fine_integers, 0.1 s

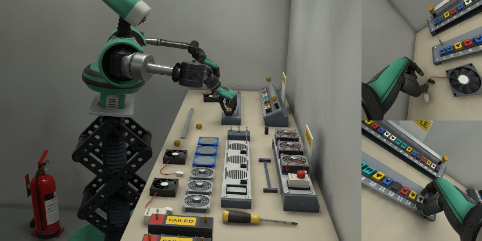R 506 -15 907, 8 13 -99, 98 -18 5, 6, tips 15 33 123, 16 64 125, 6 45 63, -10 43 56, -22 42 51. L 495 440 942, 1 1 -100, -98 -18 -1, 15, tips 16 -26 124, 15 -68 125, 6 -44 74, -10 -40 66, -22 -39 59. Base. Camera 129 -1985 1509, 7 95 -31, 100 -8 -1
50570,-1501,90733,-23668,-19772,-2190,627,1528,3299,12348,1591,6379,12486,639,4473,6282,-1027,4311,5595,-2189,4178,5078,49465,44048,94236,-24055,20024,-16,1453,1553,-2611,12386,1530,-6763,12534,649,-4364,7392,-975,-4019,6563,-2152,-3937,5922,0,0,0

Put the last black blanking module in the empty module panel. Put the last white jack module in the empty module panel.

50546,-1599,88656,-23644,-19711,-1823,0,1871,6669,10806,2171,2882,10805,636,4480,6283,-1064,4266,5548,-2148,4175,5074,49853,44098,94018,-24081,20048,31,1471,1566,-2598,12389,1604,-6750,12549,640,-4372,7353,-978,-4036,6530,-2079,-3927,5935,7,4,2
